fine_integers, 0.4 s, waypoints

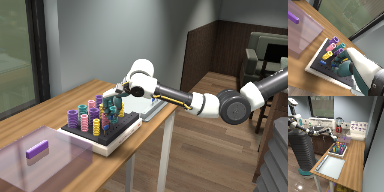R 675 -198 130, 0 -4 -100, 92 -40 2, 3, tips 15 37 124, 25 55 125, 7 56 125, -10 42 56, -22 41 51. Base. Camera 492 659 601, 8 -91 -40, -99 -11 7
67523,-19758,13025,25937,17050,-383,316,1529,3730,12425,2467,5494,12542,676,5597,12509,-989,4241,5613,-2164,4146,5067,0,0,0

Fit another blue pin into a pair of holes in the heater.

67499,-19827,12530,25933,17038,-385,0,1777,5132,11922,2215,4744,12298,547,5019,12267,-1020,4182,5636,-2088,4064,5109,0,0,0
